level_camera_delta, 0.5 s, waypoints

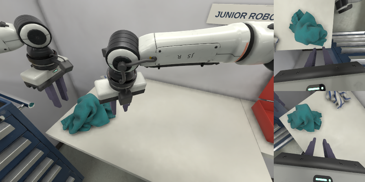R -64 335 292, -15 95 27, 92 3 40, 32. L -297 330 332, -17 98 6, -27 2 -96, 28. Base. Head 0 40. Camera 1249, 0 64 76, 100 0 0

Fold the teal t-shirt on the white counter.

R418584514512485502500 L468581507496529505500 B500500500 E500500
